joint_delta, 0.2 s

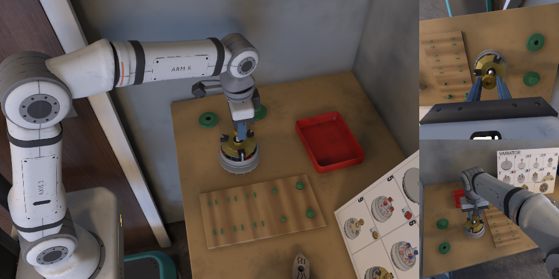R joints -18 16 94 0 70 -161, 541 153 141, 0 0 -100, 2 100 0, 31. Torso joints 330. Camera 435 -421 829, 3 63 -78, 98 -16 -9

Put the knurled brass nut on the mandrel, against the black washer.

R494502510503492440469
